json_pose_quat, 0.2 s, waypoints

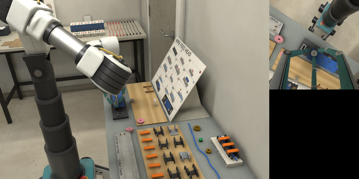R 314 -33 58, 0 1 -100, -4 100 1, 30, tips 0 -22 200, 19 11 200, -19 10 200. Camera 279 -1098 715, 11 87 -49, 99 -15 -5
{"arm": {"position": [0.314, -0.033, 0.058], "rotation": [0.000, -0.021, 1.000, 0.004], "gripper": 0.030, "thumb": [0.000, -0.022, 0.200], "index": [0.019, 0.011, 0.200], "middle": [-0.019, 0.010, 0.200]}}

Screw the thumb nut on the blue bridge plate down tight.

{"arm": {"position": [0.315, -0.033, 0.058], "rotation": [-0.001, -0.301, 0.954, 0.004], "index": [0.018, 0.011, 0.200]}}
